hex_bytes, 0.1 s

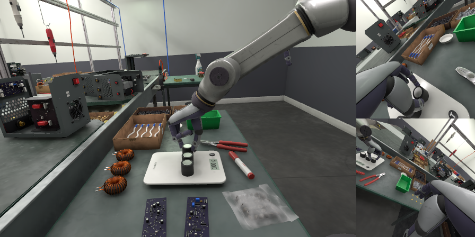R 390 74 864, 0 100 0, -97 0 25, 106, tips 16 -12 136, 28 115 137, 6 116 138, -18 116 134. L 8 279 556, 0 100 -1, 88 -1 -47, 8, tips 16 -28 137, 24 -73 138, 5 -32 79, -11 -28 71. Camera 339, -2 32 95, 100 6 0

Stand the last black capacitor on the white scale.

8008008008008008000008008008008008008008008008008008008007FD7FD828800800800FFF7F181A80D7FF7DC807800800800800800800
